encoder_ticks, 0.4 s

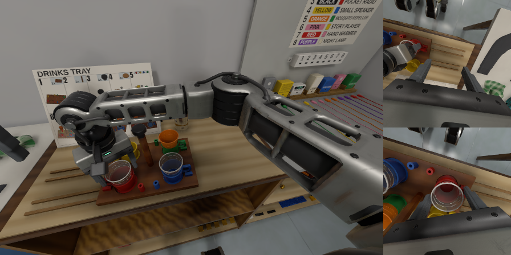R joints 88 -10 -92 76 -91 88 -122, 374 139 89, -1 1 -100, -47 88 1, 78. L joints 119 71 -95 119 -71 105 -131, 345 300 243, 0 0 -100, 0 100 0, 75. Torso joints 344. Base. Head -13 41. Camera 122 -18 445, 73 -16 -66, -22 -98 0
3051,1930,1003,2916,1014,3046,664,78,3399,2859,967,3397,1242,3242,563,75,344,0,0,2048,1904,2518

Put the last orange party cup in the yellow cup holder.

3069,1931,1019,2917,1028,3063,665,78,3399,2859,967,3397,1242,3242,563,75,344,0,0,2048,1904,2517
